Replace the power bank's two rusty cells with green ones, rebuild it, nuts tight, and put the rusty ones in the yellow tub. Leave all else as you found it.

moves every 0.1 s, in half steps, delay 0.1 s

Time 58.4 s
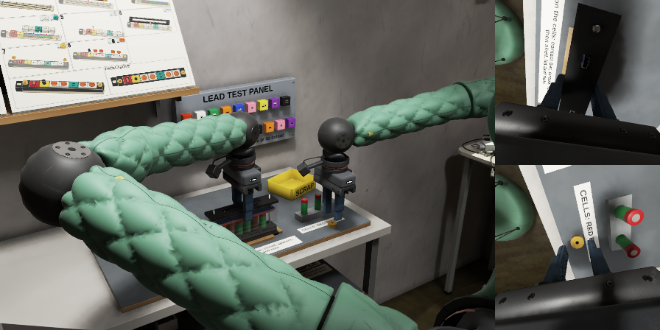C523 R551647525500600500451500587033e674572545 L493637510500600499451500587041e437562398

L501438497
L499428498e510478505
L499424498e512472504
L501426497e512474504
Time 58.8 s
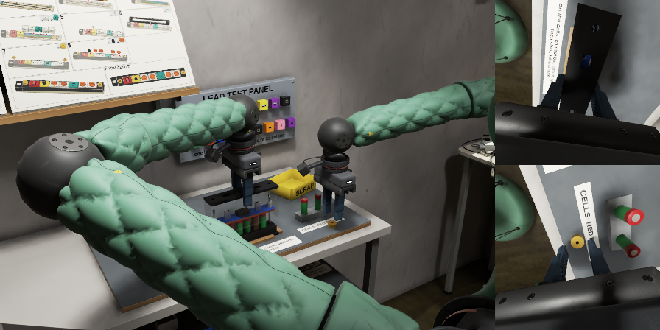C523 R551647525500600500451500587033e674572545 L493626510500600500451500587041e438558397

L500434496e510482505
L499442496e511484506
L499456496
L501476497
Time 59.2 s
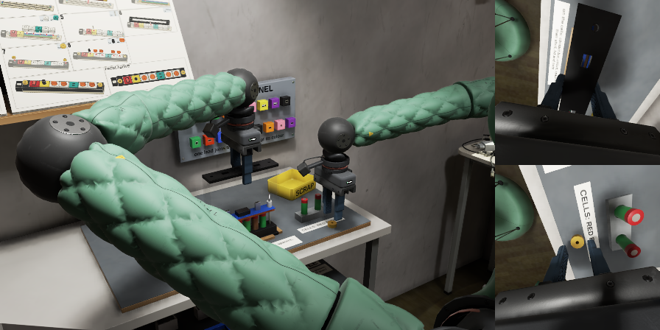C523 R551647525500600500451500587033e674572545 L493611510500600500451500587041e440550395

hold
hold
hold
L489490494
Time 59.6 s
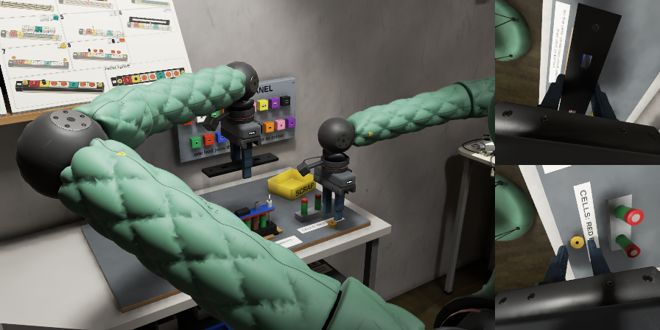C523 R551647525500600500451500587033e674572545 L493610510500600500451500587041e440550395

R499492496 L472486489
R494474496 L450490483
R483454494 L429496476e479518474
R454446492 L412498472e476518466
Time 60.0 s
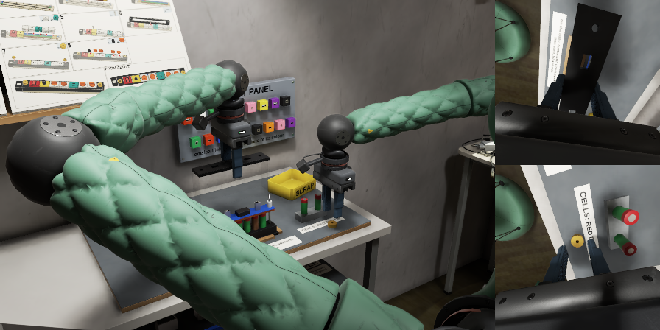C523 R550644525500600500451500587033e673572545 L486609508500600500451500587041e438551391

R429448489500500500494 L408498471e476522464
R411450487 L403500471e477526468
R404450485 L403500471e479524467
R400450485 L405498470e481520467
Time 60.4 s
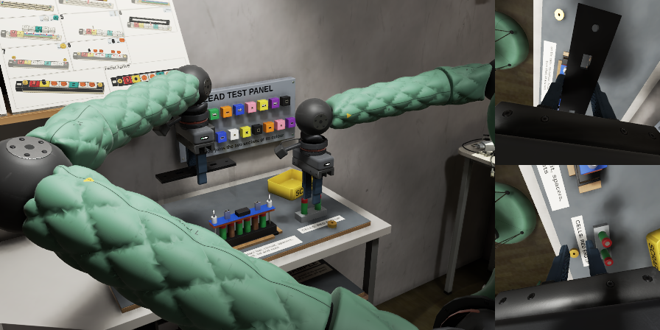C523 R534633523500600500451500587027e660565546 L466609502500600500451500587041e432554381

R402452484 L408500471e482522470
R415460486 L419510473e483528479
R433470487 L434526478e486530486
R457492493 L458550486e488534496
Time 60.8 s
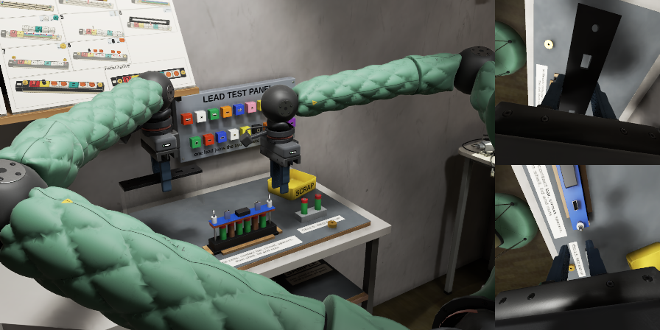C523 R515625520500600500451501587027e640558544 L447612497500600500451500587041e428558372

R479510495 L480570493e488542507
R493512498 L495584498e489548515
L500586500e492544518
L502568499
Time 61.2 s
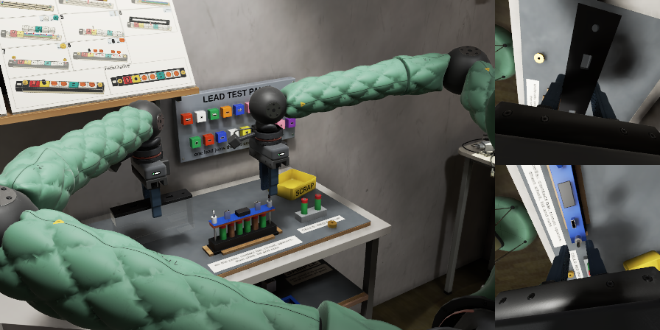C523 R510626519500600500451500587027e633558544 L442628496500600500451500587041e425565370

R504496499 L503548497
L503530497
L502518499
L502506499
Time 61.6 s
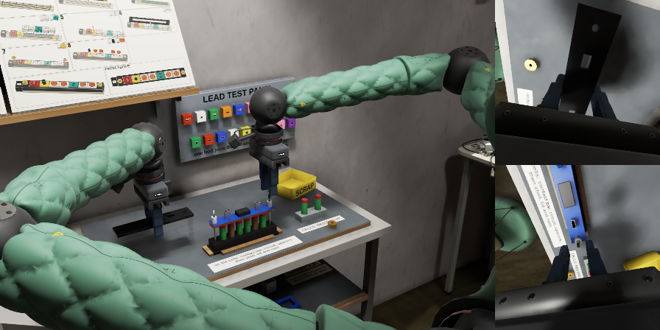C523 R510626519500600500451500587027e634558544 L442639495500600500451500587041e424570370

L502500499500500500510
L502496499500500500509
hold
hold
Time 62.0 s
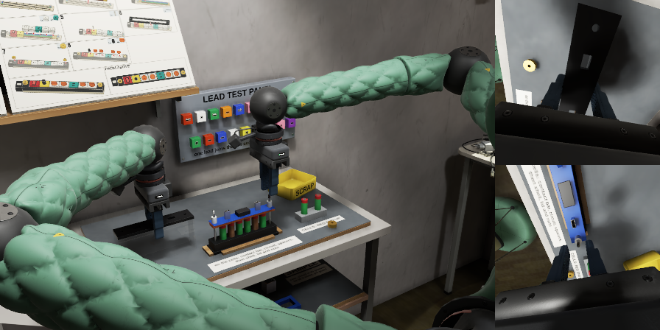C523 R510626519500600500451500587027e634558544 L442640496500600500451500587041e424571370

hold
hold
L502494499
L502476499
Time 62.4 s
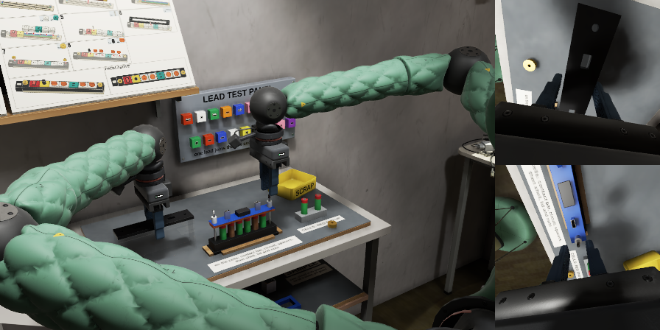C523 R510626519500600500451500587027e634558544 L442639496500600500451500587050e424571370

L501456497
L503450497e506486510
L504456499e507484512
L502472499
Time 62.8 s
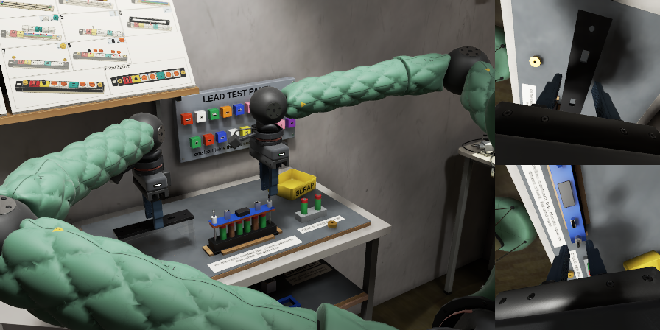C523 R510626519500600500451500587027e634558544 L442632495500600500451500587050e424568370

hold
L502498499
hold
hold
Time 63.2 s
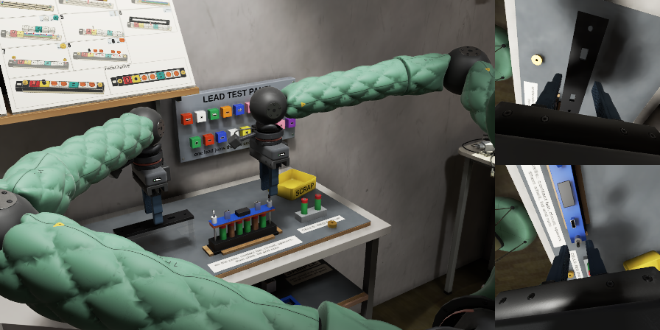C523 R510626519500600500451500587027e634558544 L442629496500600500451500587050e425566370

hold
L504496499
R504496500
hold
R502498499
hold
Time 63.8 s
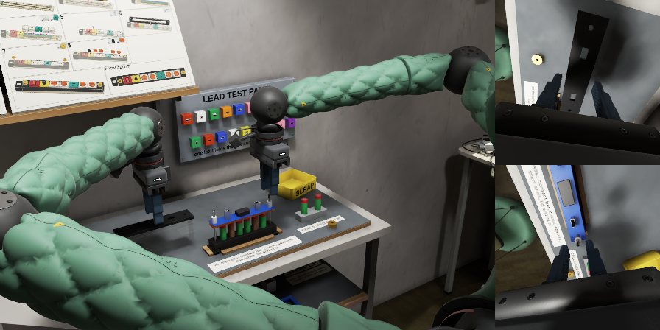C523 R510626519500600500451500587027e634558544 L442629496500600500451500587050e425566370

hold
R502510499
R502524499
R500530500
R500528500
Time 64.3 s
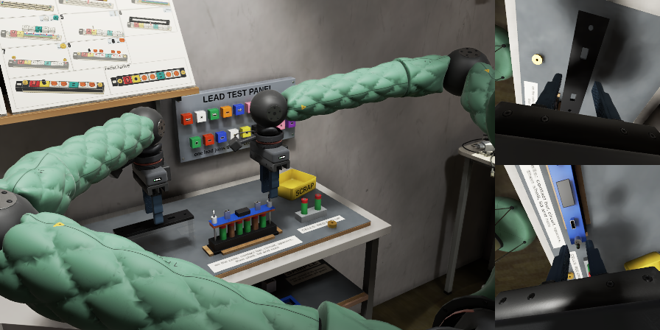C523 R510629519500600500451500587027e634560545 L442629496500600500451500587050e425566370

R501524497
R503520497
R502512499
hold
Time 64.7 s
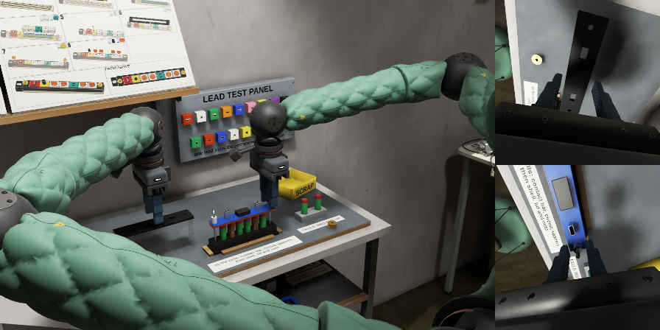C523 R510635519500600500451500587027e633562545 L442629496500600500451500587050e425566370

hold
R501496497500500500483
hold
hold
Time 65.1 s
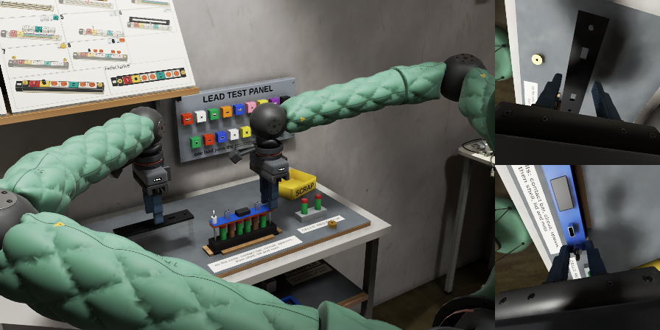C523 R510636519500600500451500587019e633563545 L442629496500600500451500587050e425566370

hold
R502496499
R502486499
R502474499
R502462499
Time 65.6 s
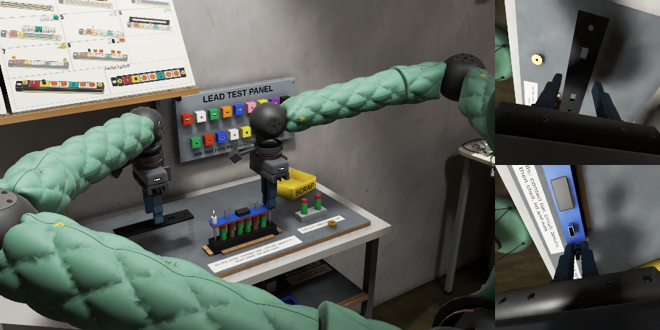C523 R510635519500600500451500587012e633563545 L442629496500600500451500587050e425566370

R504458499e493486494
R502458499
R501462497503500501497
R501478497
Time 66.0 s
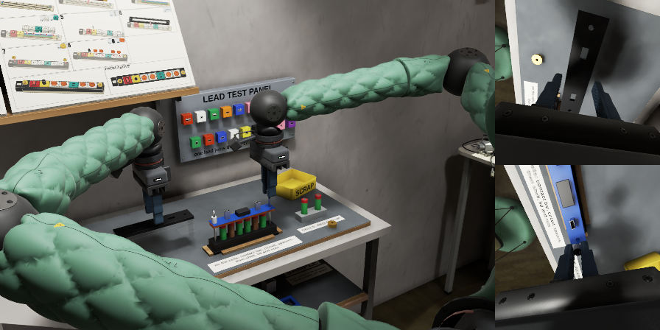C523 R510626520500600500451500587012e634558544 L442629496500600500451500587050e425566370

R502490499500500500500
R502498499
hold
hold
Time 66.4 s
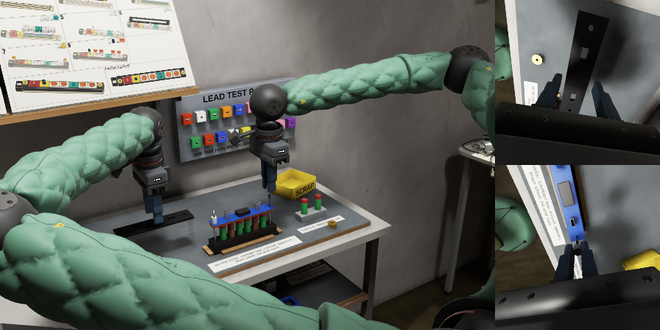C523 R510624520500600500451500587012e634558544 L442629496500600500451500587050e425566370

hold
R504486505 L515490501
R508482514 L531486503
R514496531 L554484507
